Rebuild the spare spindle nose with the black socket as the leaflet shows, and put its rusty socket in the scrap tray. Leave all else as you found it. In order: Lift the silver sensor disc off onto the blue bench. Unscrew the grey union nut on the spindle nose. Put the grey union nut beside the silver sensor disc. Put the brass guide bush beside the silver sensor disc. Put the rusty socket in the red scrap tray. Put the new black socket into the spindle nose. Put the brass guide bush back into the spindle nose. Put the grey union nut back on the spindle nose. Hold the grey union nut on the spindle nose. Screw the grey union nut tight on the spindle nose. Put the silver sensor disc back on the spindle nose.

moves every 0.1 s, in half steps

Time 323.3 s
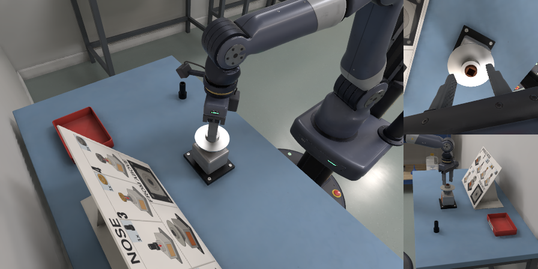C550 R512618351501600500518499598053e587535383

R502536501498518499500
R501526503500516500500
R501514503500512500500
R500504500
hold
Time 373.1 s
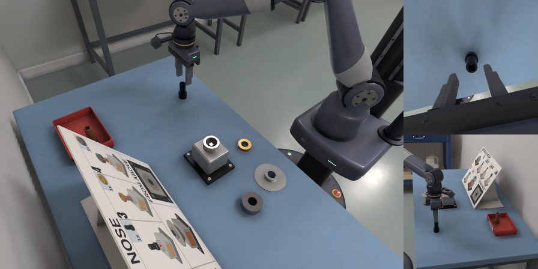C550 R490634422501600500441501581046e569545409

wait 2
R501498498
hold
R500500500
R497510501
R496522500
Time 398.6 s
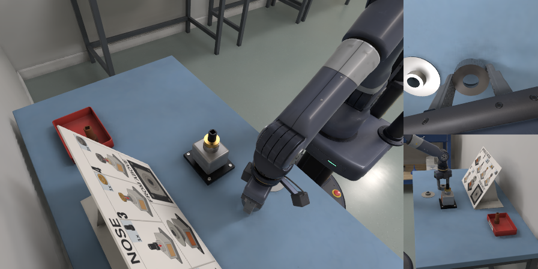C550 R539645319501600500447500416054e590539366

R497408507498486499500
R491400516500486500500
R482404525502486501500
R474410534500486500500
R463428547500486500500
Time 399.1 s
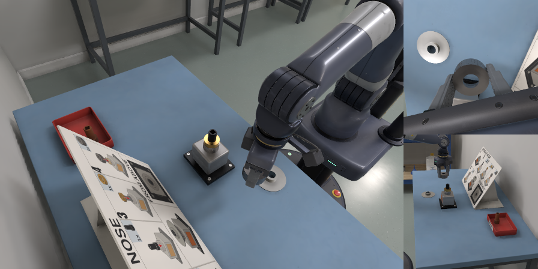C550 R534620325501600500458500409054e596533375

R455446556500486500500
R445464569500486500500
R439480578500486500500
R438492580500486500500
R442498575502488501500
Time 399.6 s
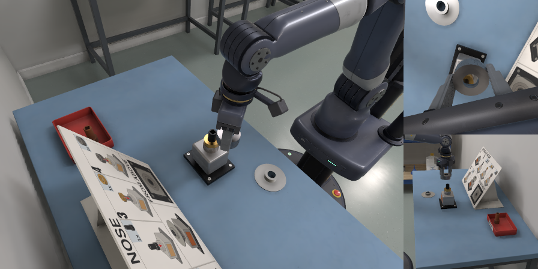C550 R518614344501600499471500404054e591533381

R453502560502488501500
R466508542500486500500
R483522523500486500500
R493530510499486502500
R501530503499486502500
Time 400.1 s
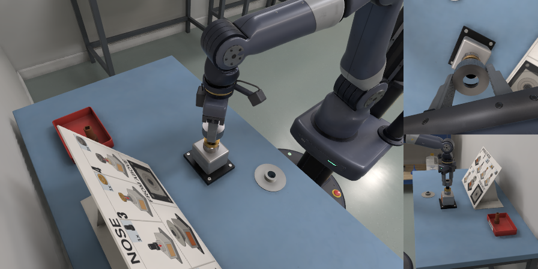C550 R512619352501600499483500401054e586535383

R502524501500488500500
R502514501500492500500
hold
hold
R502504501
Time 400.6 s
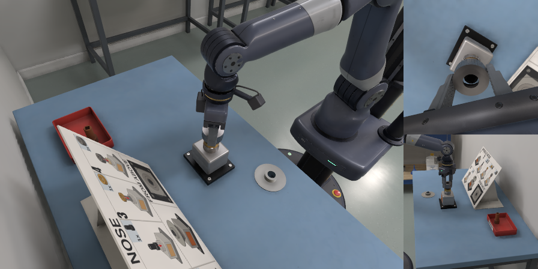C550 R512622352501600499488500401054e585536383

R502512501
R502520501
R502522501
R502518501
R499514502
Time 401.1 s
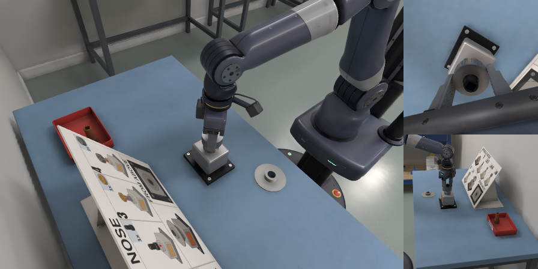C550 R512627352501600499488500401054e584536382

R499510502502500501500
R502508501
R502504501
hold
hold
R502500501500544500500
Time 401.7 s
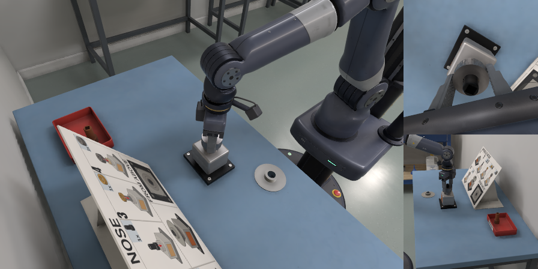C550 R512629352501600500484500401054e583537382

R502500501500590500500
R501500503500606500500
R501500503500610500500
R501500503500608500500
R501500503500610500500
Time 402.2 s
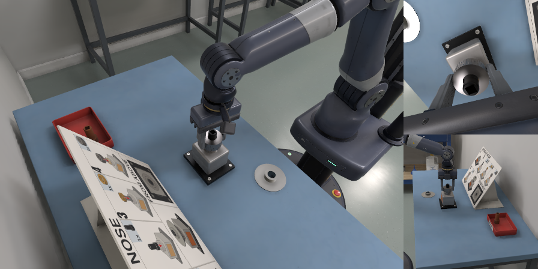C550 R512629351501600500409501460054e583537382

R501500503500608500500
R501500503500608500500
R501500503500608500500
R501500503500610500500
R501500503500610500500
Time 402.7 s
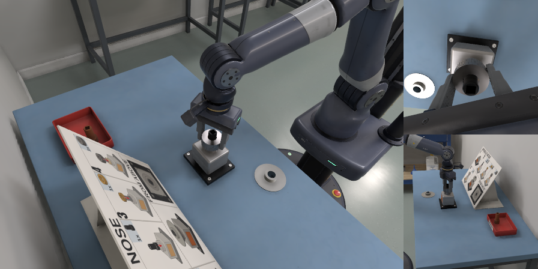C550 R512629351501600500417501556054e583537382

R501500503500608500500
R501500503500610500500
R501500503500608500500
R501498503500608500500
R501498503500608500500
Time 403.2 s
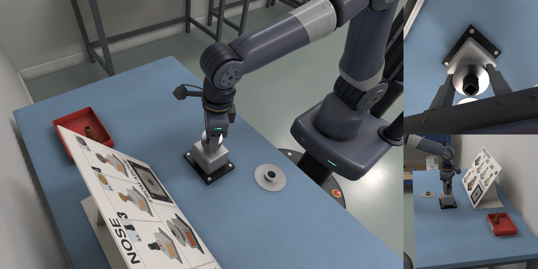C550 R511629352501600500505500600054e583537382

R502498501500608500500
R502498501500608500500
R502498501500608500500
R502498501500608500500
R502498501500608500500
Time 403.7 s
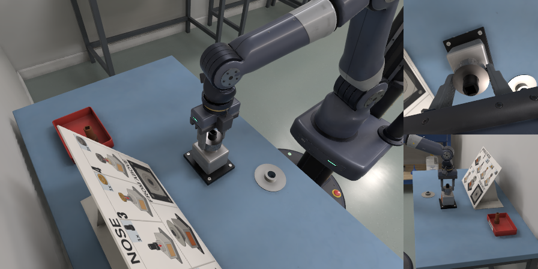C550 R512629352501600500587499548054e583537382

R502498501500610500500
R502498501500608500500
R500498500500600500500
R500498500500562500500
R500498500500524500500
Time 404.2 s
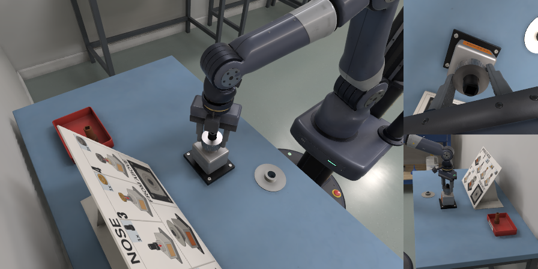C550 R512629352501600500596499473054e583537382

hold
hold
R500498500500500500510
hold
hold
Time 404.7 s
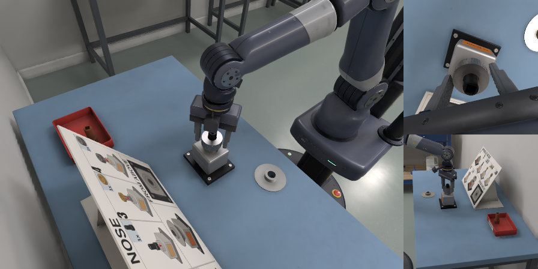C550 R512629352501600500596500471064e583537382

R501500503
R501500503500492500500
R501500503500456500500
R502498501500416500500
R502498501500396500500
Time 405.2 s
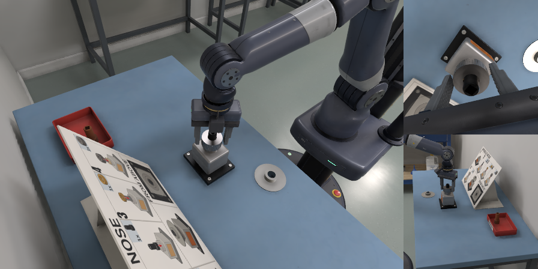C550 R512629352501600500599499513064e583537382

R502498501500392500500
R502500501500392500500
R499500502500394500500
R499498502500394500500
R502498501500396500500
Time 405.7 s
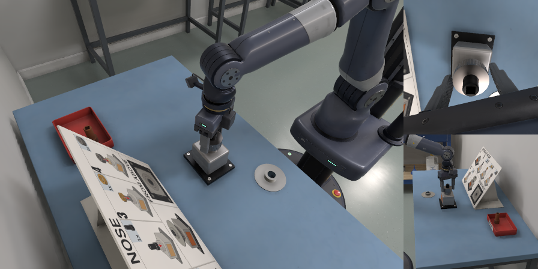C550 R511629352500600500543500590064e583537382

R502498501500394500500
R502500501500392500500
R501500503500394500500
R502500501500394500500
R500498500500394500500
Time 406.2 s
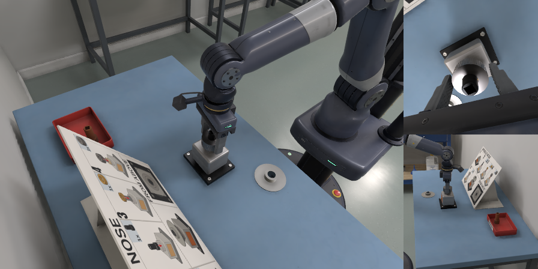C550 R512629352500600500447500585064e583537382

R500498500500394500500
R501498503500394500500
R501500503500394500500
R502500501500394500500
R502498501500392500500
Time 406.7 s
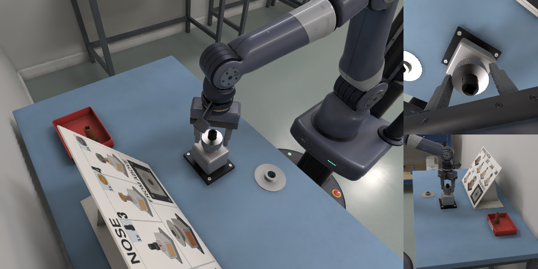C550 R512629352501600500400501502064e583537382

R502498501500394500500
R499498502500394500500
R500500500500394500500
R502500501499394502500
R502498501499396502500
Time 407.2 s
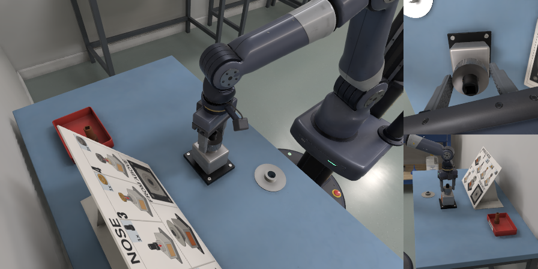C550 R512629352501600500444500417064e583537382

R501498503500402500500
R501498503500438500500
R502500501500476500500
hold
R500500500500500500478
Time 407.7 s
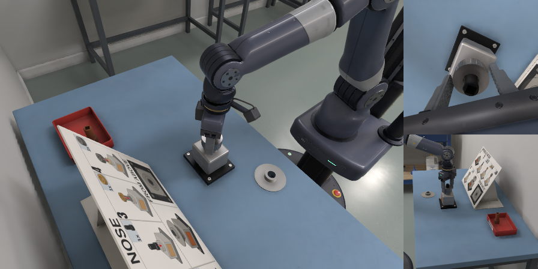C550 R512629352501600500479501402064e583537382

hold
hold
hold
R501498503500508500500
R501498503500546500500
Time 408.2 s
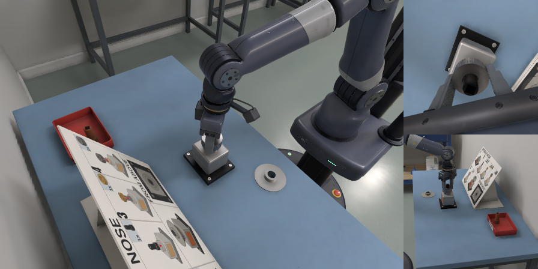C550 R512629352501600500473501404054e583537382

R502498501500586500500
R502498501500604500500
R502498501500610500500
R502498501500610500500
R502498501500608500500
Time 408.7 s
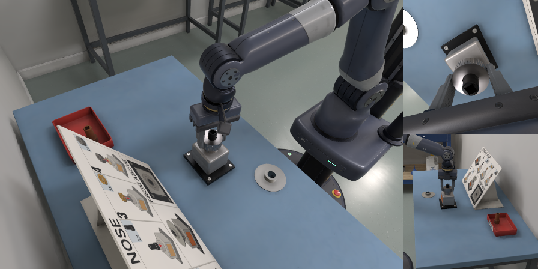C550 R512629352501600500405501469054e583537382

R500498500500608500500
R500498500500608500500
R500498500500608500500
R500498500500608500500
R499498502500608500500
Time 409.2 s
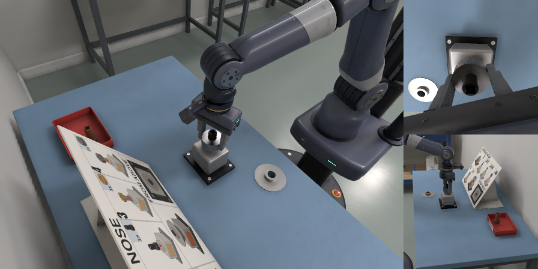C550 R512629352501600500423501564054e583537382

R499498502500608500500
R499498502500610500500
R499498502500608500500
R499498502500608500500
R499498502500608500500
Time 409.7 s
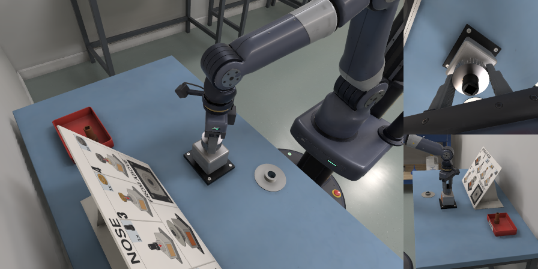C550 R512629352500600500514500599054e583537382

R499498502500608500500
R499498502500608500500
R499498502500608500500
R499498502500608500500
R498498504500610500500
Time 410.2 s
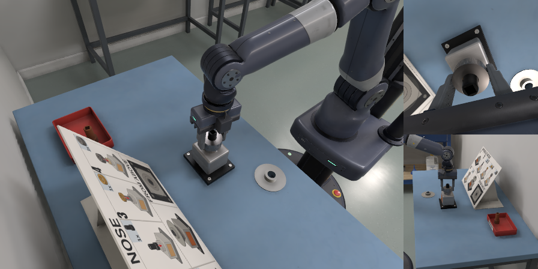C550 R512629351500600500592499540054e583537382

R498498504500606500500
R500498504500610500500
R501498503500600500500
R501498503498564499500
hold
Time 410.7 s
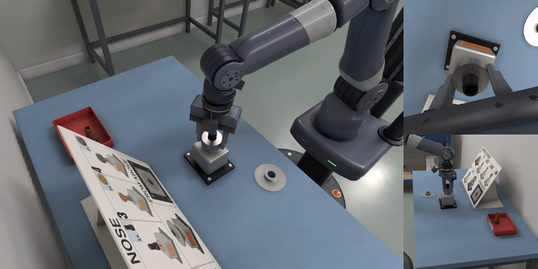C550 R512630351501600500593500463054e583537382

hold
hold
R501498503500500500510
hold
hold
hold
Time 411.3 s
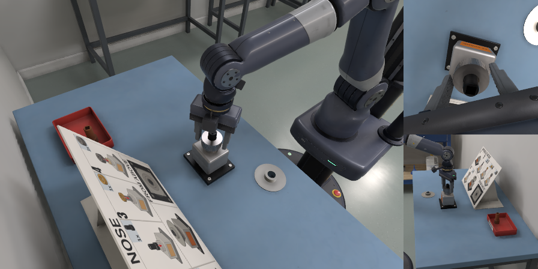C550 R512629352500600500593500462064e583537382

R501498503500474500500
R501498503500432500500
R502500501500402500500
R500500500500392500500
R500500500500390500500
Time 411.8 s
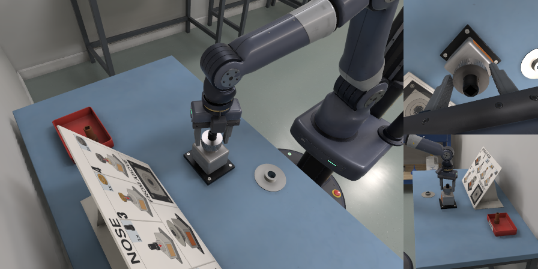C550 R512629352501600500597499525064e583537382

R502498501500392500500
R502498501500392500500
R502498501500392500500
R501500503500392500500
R501500503500390500500
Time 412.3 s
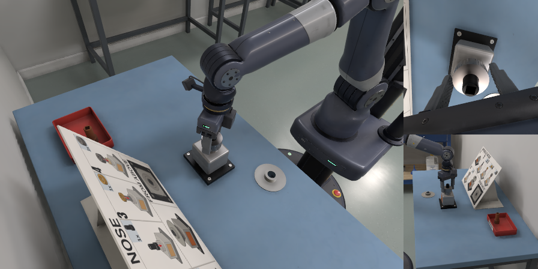C550 R512629352501600500530500595064e583537382

R502498501500392500500
R502498501500392500500
R500498500500390500500
R499500502500392500500
R501500503500394500500
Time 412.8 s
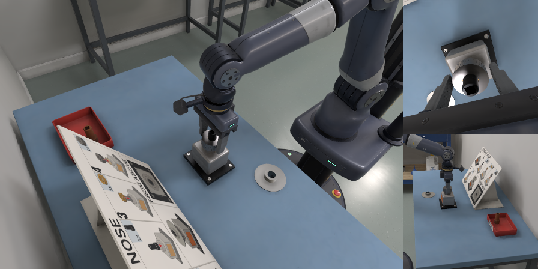C550 R511629352501600500435501576064e583537382

R502498501500390500500
R502498501500392500500
R502500501500394500500
R502500501500392500500
R500498500500390500500
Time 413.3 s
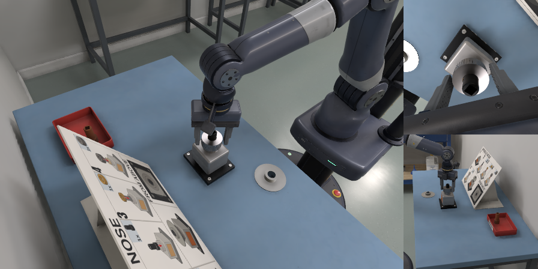C550 R512629352501600500401501485064e583537382

R499498502499390502500
R501500503499392502500
R502498501500392500500
R502498501500392500500
R502498501500416500500
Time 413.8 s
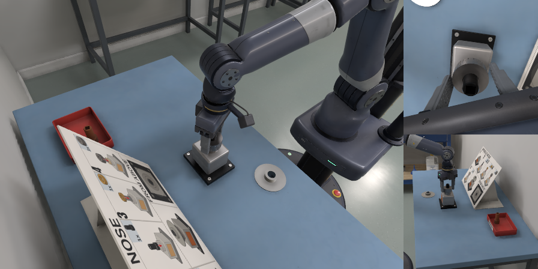C550 R512629352501600500462501408064e583537382

R501500503500460500500
hold
hold
R502498501500500500478
hold
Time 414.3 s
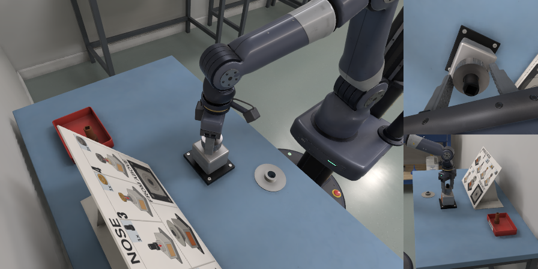C550 R512629352501600500479501402061e583537382

hold
hold
hold
hold
R501498503500524500500
R501498503500568500500
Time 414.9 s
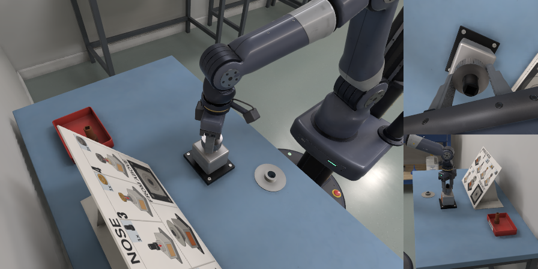C550 R512629352501600500472501404054e583537382

R501498503500598500500
R501498503500608500500
R501498503500608500500
R501498503500610500500
R499498502500610500500
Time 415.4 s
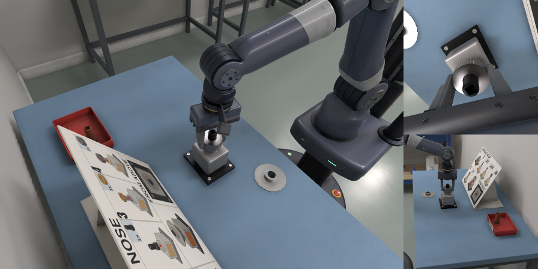C550 R512630352501600500405501469054e583537382

R499498502500608500500
R499498502500608500500
R499498502500606500500
R499498502500608500500
R499498502500608500500
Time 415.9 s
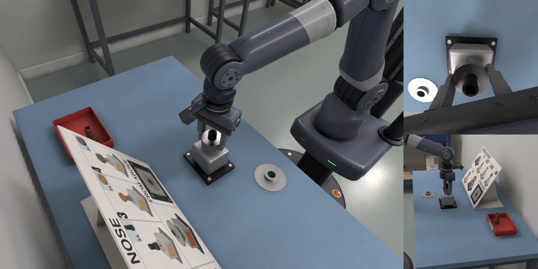C550 R512630352501600500424501565054e583537382

R499498502500608500500
R499498502500608500500
R499498502500608500500
R499498502500610500500
R499498502500608500500
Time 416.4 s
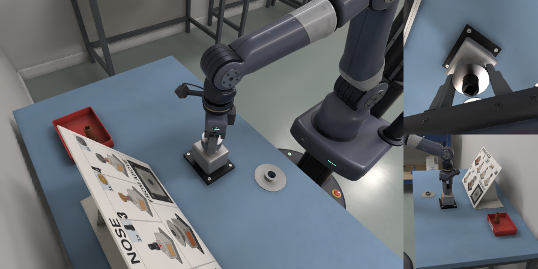C550 R512630352500600500515500599054e583537382

R499498502500608500500
R499498502500608500500
R499498502500610500500
R499498502500610500500
R499498502500608500500
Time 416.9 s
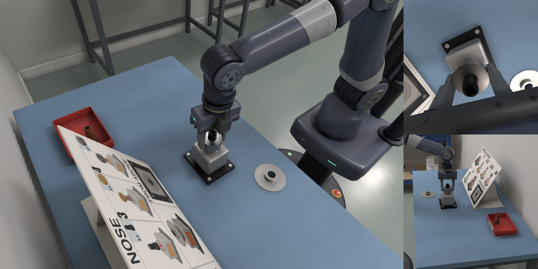C550 R512630352500600500592499540054e583537382

R501498503500608500500
R501498503500610500500
R501498503500586500500
R501498503500542500500
hold
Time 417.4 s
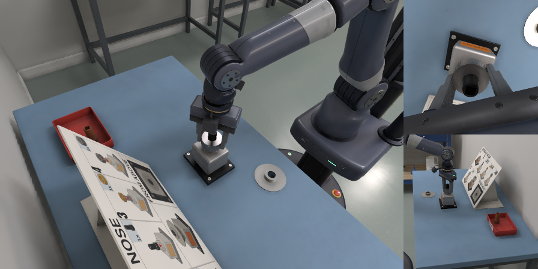C550 R512630352501600500593500463054e583537382

hold
R501498503500498500510
hold
hold
hold
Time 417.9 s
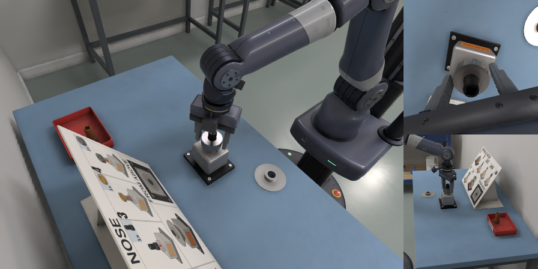C550 R512630352501600501593500463064e583537382

R500500500498492499500
R500500500498456499500
R502498501500416500500
R502498501500396500500
R502498501500392500500
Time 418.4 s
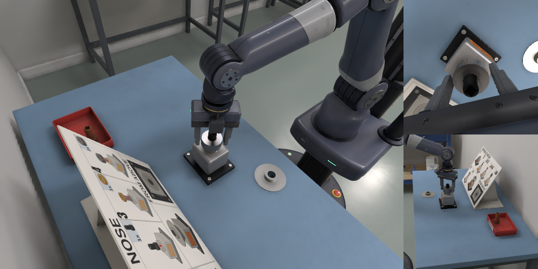C550 R512630352501600500599499514064e583537382

R501500503500390500500
R502500501499392502500
R500498500500392500500
R500498500500392500500
R501500503500390500500
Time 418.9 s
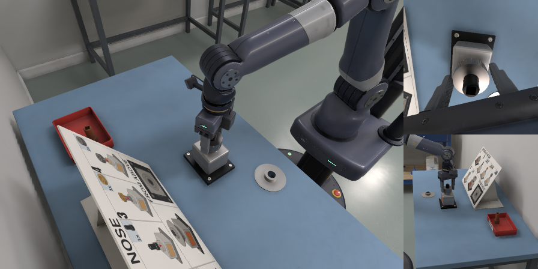C550 R511630352501600500540499592064e583537382

R501500503500392500500
R502498501500390500500
R502498501500390500500
R502498501500392500500
R501500503500390500500
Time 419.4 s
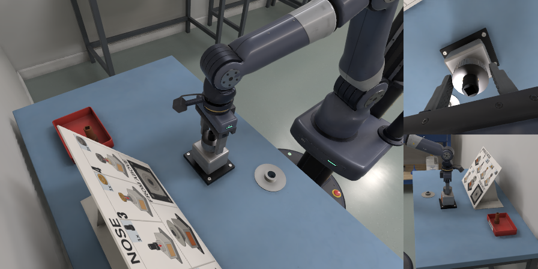C550 R512630352501600500443500582064e583537382

R500500500500390500500
R500498500500392500500
R502498501500392500500
R501498503500392500500
R501500503500390500500
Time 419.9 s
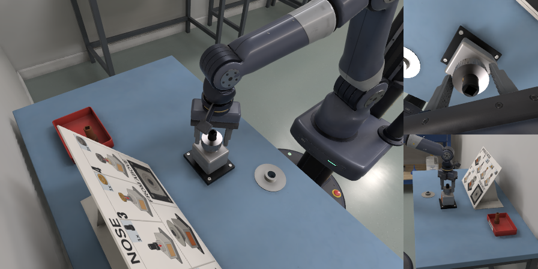C550 R512630352501600500400501495064e583537382

R502500501500390500500
R502498501500394500500
R500498500500390500500
R499498502499392502500
R502500501499400502500
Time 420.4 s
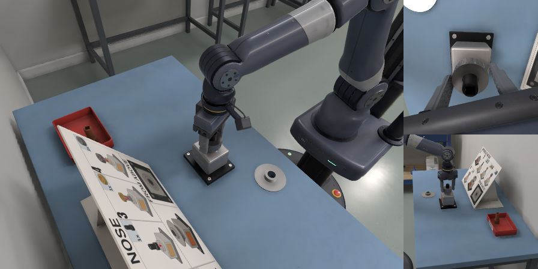C550 R511630352501600500452501412064e583537382

R502498501500436500500
hold
hold
R501500503500500500478
hold
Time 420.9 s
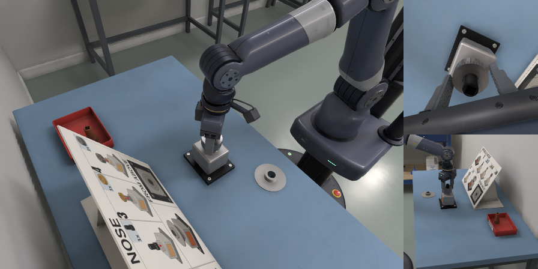C550 R512630352501600500479501402060e583537382

hold
hold
R502498501500508500500
R502498501500546500500
R502498501500586500500
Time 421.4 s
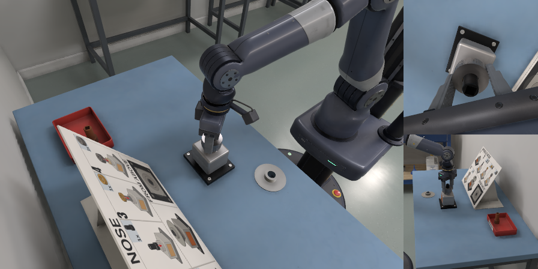C550 R511630352501600500465501406054e583537382

R502498501500604500500
R502498501500608500500
R502498501500608500500
R502498501500608500500
R500498500500610500500
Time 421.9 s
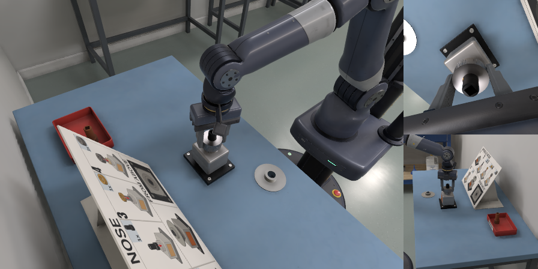C550 R512630352501600500402501478054e583537382

R500498500500608500500
R500498500500608500500
R500498500500608500500
R500498500500608500500
R500498500500610500500
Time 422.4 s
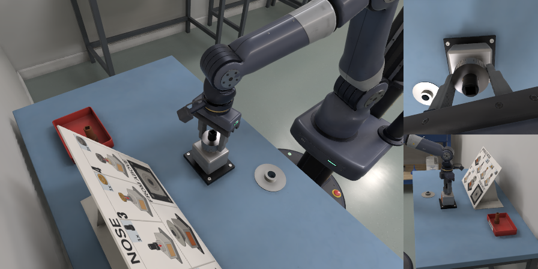C550 R512630352501600500430501572054e583537382

R499498502500608500500
R499498502500610500500
R499498502500608500500
R499498502500610500500
R499498502500610500500
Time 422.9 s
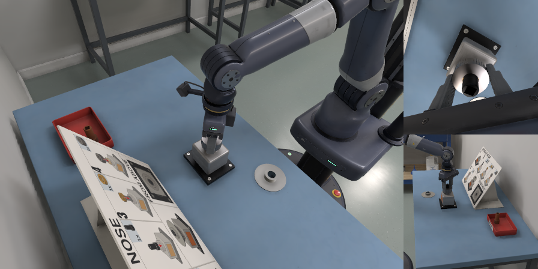C550 R512630352501600500524500597054e583537382

R499498502500608500500
R499498502500608500500
R499498502500608500500
R499498502500610500500
R498498504500610500500
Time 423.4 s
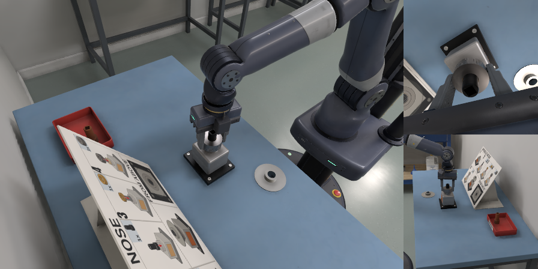C550 R512630351501600500595499531054e583537382

R500498504500610500500
R501498503500602500500
R501498503500566500500
R501498503500528500500
hold
